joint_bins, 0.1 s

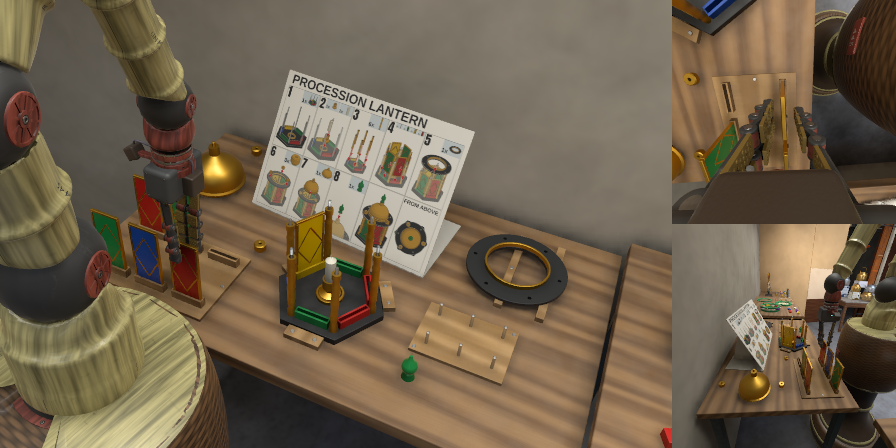R joints -23 -9 43 121 1 27 102, 327 130 142, -5 -1 -100, -98 -17 5, 28. Torso joints 244. Base. Camera -234 -559 929, 64 42 -65, 58 -81 4

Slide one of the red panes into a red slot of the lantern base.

128 128 128 128 128 128 128 0 128 128 128 128
